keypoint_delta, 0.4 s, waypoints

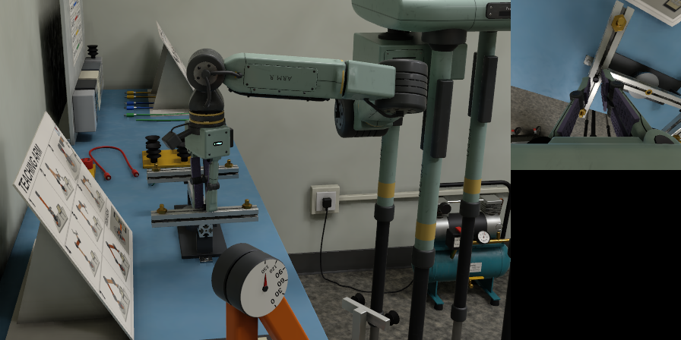R -86 488 1288, 0 100 0, -51 0 86, 18. Base. Camera 1452, 0 32 95, 100 -1 0

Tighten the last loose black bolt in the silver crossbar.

R494500503519499530482500469 B500500500
